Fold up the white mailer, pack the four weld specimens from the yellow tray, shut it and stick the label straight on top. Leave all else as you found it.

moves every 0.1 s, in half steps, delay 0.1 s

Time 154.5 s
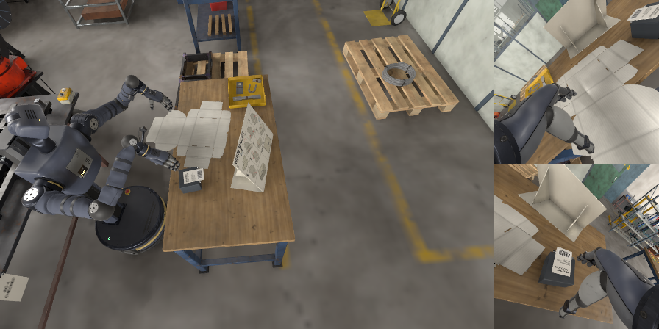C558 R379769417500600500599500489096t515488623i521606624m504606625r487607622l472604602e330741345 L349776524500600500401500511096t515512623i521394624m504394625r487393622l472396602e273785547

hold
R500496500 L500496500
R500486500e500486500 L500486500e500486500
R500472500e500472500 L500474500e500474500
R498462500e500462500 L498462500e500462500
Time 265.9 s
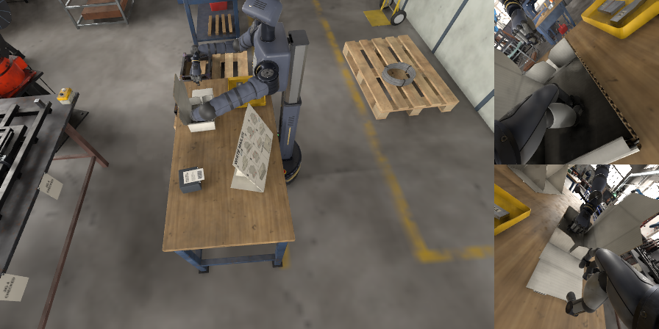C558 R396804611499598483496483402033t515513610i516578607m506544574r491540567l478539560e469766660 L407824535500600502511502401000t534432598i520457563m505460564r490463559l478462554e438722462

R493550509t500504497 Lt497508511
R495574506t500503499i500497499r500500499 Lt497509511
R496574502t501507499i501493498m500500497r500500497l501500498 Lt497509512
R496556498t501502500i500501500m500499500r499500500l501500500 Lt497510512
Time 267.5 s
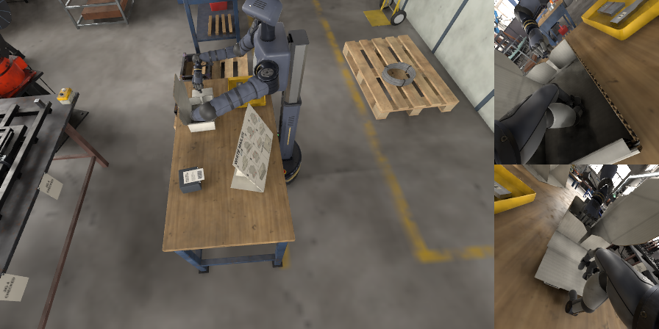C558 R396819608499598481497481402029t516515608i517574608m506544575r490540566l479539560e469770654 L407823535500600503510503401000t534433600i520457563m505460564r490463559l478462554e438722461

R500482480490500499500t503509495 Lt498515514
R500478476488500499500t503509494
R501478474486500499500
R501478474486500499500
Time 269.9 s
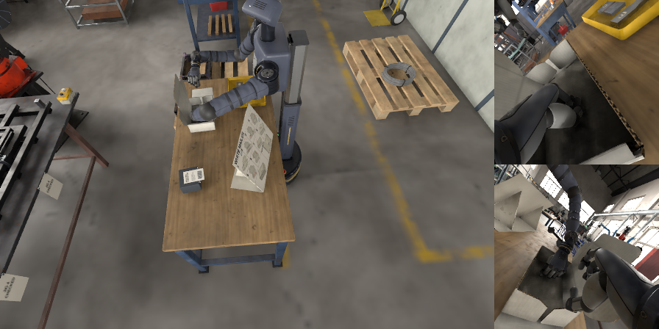C558 R399780579498585448497448415024t516520606i517574608m506544575r490540566l479539560e467772651 L407823535500600503510502401000t534435600i520458563m505460564r490463559l478462554e438722462

R481500587510492499500
R480520602498490498500
R479530608492488499500
R479536608490488499500
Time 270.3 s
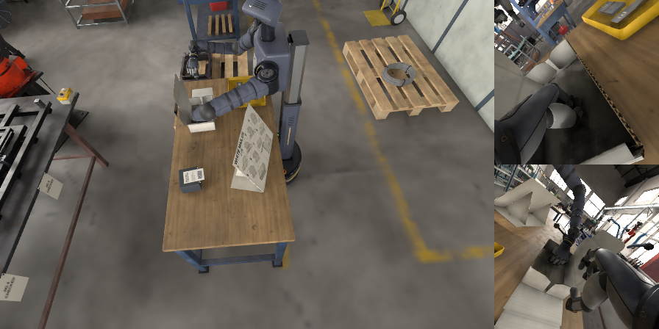C558 R397780596500588453501453412024t516520606i517574608m506544575r490540566l479539560e466767656 L407823535500600503510503401000t534435600i520458563m505460564r490463559l478462554e438722462

R480538604490488499500
R482530583492490499500
R487520553494494497500
R491512525 Lt499513514
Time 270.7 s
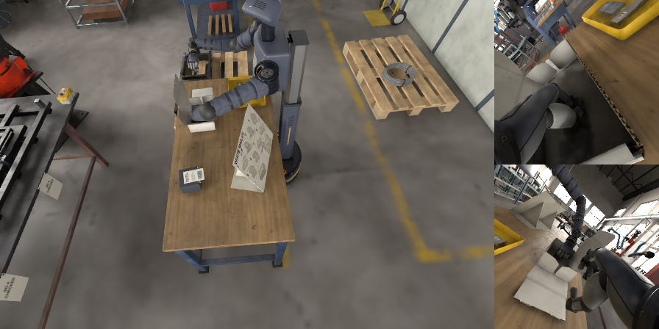C558 R394786619505584446509446416024t516520606i517574608m506544575r490540566l479539560e462762658 L407823535500600503510503401000t534435600i520458563m505460564r490463559l478462554e438722462

R493508507
hold
hold
hold
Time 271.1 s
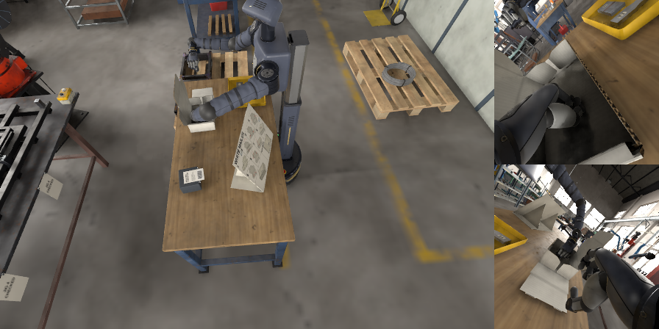C558 R394787621506584446509446417024t516520606i517574608m506544575r490540566l479539560e461762658 L407823535500600503510503401000t534434600i520458563m505460564r490463559l478462554e438722462

Lt500514514
R494504501
R490504503
hold
R492504501
hold
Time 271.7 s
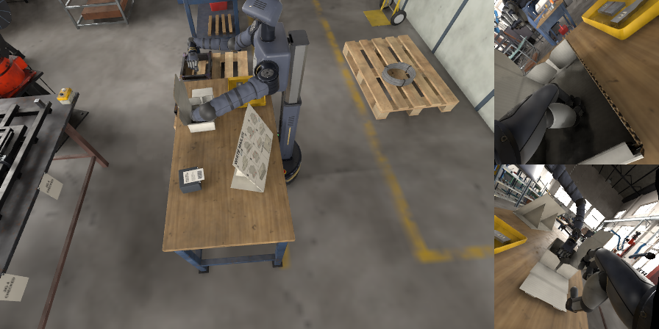C558 R393787621506584446509446417024t516520606i517574608m506544575r490540566l479539560e460761657 L407823535500600503510503401000t534434600i520458563m505460564r490463559l478462554e438722462

hold
R497528488516504502500
R501552474530510501500 Lt499514514
R503560470536512502500e531512513
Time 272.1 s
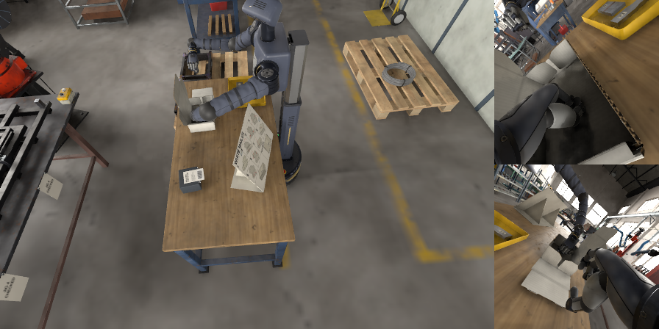C558 R393793618504590456506456411024t516520606i517574608m506544575r490540566l479539560e463763658 L407823535500600503510503401000t534434600i520458563m505460564r490463559l478462554e438722461

R501560472536514502500
R501572472534512501500
R501586474528510501500
R498586482518506500500
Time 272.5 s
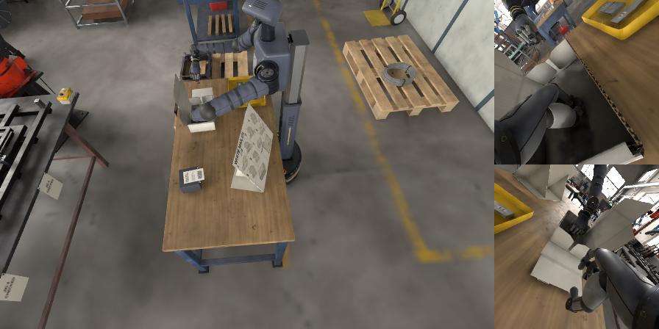C558 R395808613500598480498480402024t516520606i517574608m506544575r490540566l479539560e468766658 L407823535500600503510503401000t534434600i520458563m505460564r490463559l478462554e438722462

R497578492
R496560498
R496542496
R497522488
